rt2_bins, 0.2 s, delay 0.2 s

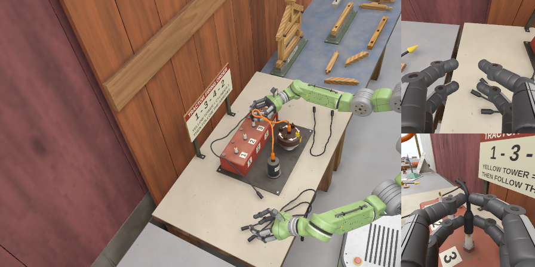R 731 -82 173, 61 79 -6, 79 -61 2, 2, tips 19 -9 145, 18 9 144, -18 12 145, -18 -12 145. L 535 467 192, 86 -4 -50, -5 -100 0, 26, tips 18 21 147, 18 -21 147, -18 -21 147, -18 21 147. Base. Camera 271 1082 1423, 38 -57 -73, -90 -39 -16

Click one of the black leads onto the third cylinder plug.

0 128 128 119 128 128 128 255 128 128 128 128 128 128 128 128 128 128 128 128 128 128 128 128 128 128 202 128 128 128 128 128 128 128 128 128 128 128 128 128 128 128
